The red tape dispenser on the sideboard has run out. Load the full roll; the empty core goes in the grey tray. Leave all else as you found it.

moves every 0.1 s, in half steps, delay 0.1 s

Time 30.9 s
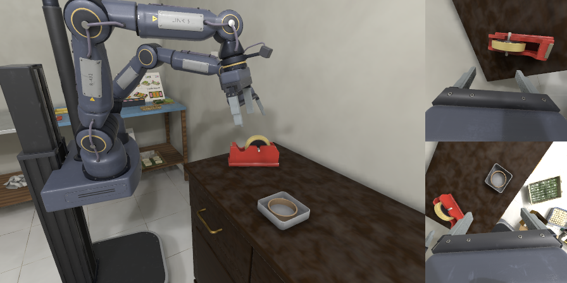C523 R522550403524597490461500408110e430488397 L541575479549587499413549502090e437512498

hold
hold
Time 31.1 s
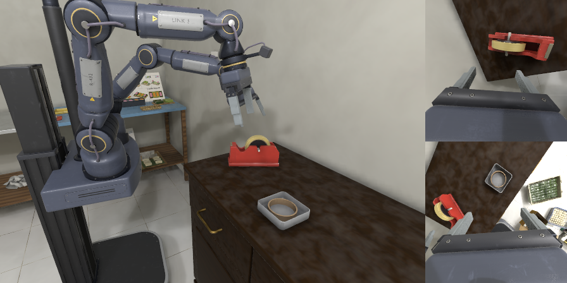C523 R522550403524597490461500408110e430488397 L541575479549587499413549502090e437512498

hold
hold
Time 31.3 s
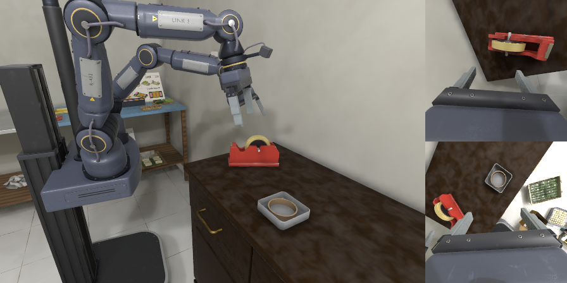C523 R522550403524597490461500408110e430488397 L541575479549587499413549502090e437512498

done
